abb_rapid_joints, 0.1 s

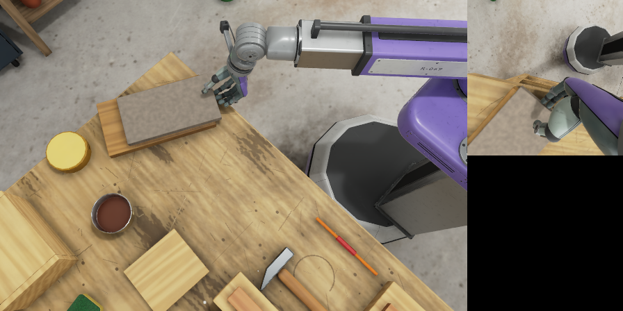R joints -42 90 112 6 -75 157, 543 476 62, 35 72 -60, -26 -54 -80, 36, tips 15 22 122, 21 73 123, 4 73 123, -13 73 119, -28 76 107. Torso joints 676. Camera 186 768 999, 19 -21 -96, -71 -70 1
MoveAbsJ [-42.2,89.7,111.7,6.1,-74.9,157.3], vmax, fine, tool0;
g_MoveTo 36.0;
Set_thumb [15.2,22.1,122.0];
Set_index [21.0,73.2,122.8];
Set_middle [4.1,73.0,122.7];
Set_ring [-12.5,73.4,119.2];
Set_little [-27.6,75.6,107.4];
Set_torso [675.6];

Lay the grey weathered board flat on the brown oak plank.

MoveAbsJ [-42.7,89.7,133.7,6.0,-74.8,157.6], vmax, fine, tool0;
g_MoveTo 35.6;
Set_thumb [15.1,21.5,122.0];
Set_index [21.0,72.8,122.8];
Set_middle [4.1,72.8,122.7];
Set_ring [-12.5,73.5,119.0];
Set_little [-27.4,76.0,107.8];
